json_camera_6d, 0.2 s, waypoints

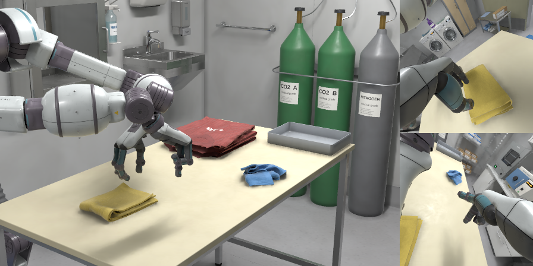R -76 116 1706, 0 96 29, 90 -13 42, 0, tips 81 107 104, 24 72 157, 8 54 93. L -220 121 1817, 1 95 31, 62 -25 75, 48, tips 21 -24 153, 30 -92 154, 6 -93 154. Base. Camera 764, 0 -96 -29
{"right": {"position": [-0.076, 0.116, 1.706], "rotation": [-0.442, -0.259, 0.859, 0.897, -0.126, 0.423], "gripper": 0.000, "thumb": [0.081, 0.107, 0.104], "index": [0.024, 0.072, 0.157], "middle": [0.008, 0.054, 0.093]}, "left": {"position": [-0.220, 0.121, 1.817], "rotation": [-0.786, -0.178, 0.593, 0.619, -0.249, 0.745], "gripper": 0.048, "thumb": [0.021, -0.024, 0.153], "index": [0.030, -0.092, 0.154], "middle": [0.006, -0.093, 0.154]}, "base": [0.000, 0.000, 0.000]}

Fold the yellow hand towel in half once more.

{"right": {"position": [-0.076, 0.116, 1.706], "rotation": [-0.442, -0.259, 0.859, 0.897, -0.125, 0.424], "gripper": 0.000, "thumb": [0.035, 0.052, 0.097], "index": [0.024, 0.074, 0.157], "middle": [0.008, 0.054, 0.093]}, "left": {"position": [-0.202, 0.116, 1.833], "rotation": [-0.786, -0.180, 0.592, 0.619, -0.237, 0.749], "gripper": 0.049, "thumb": [0.021, -0.024, 0.153], "index": [0.030, -0.092, 0.154], "middle": [0.006, -0.093, 0.154]}, "base": [0.000, 0.000, 0.000]}
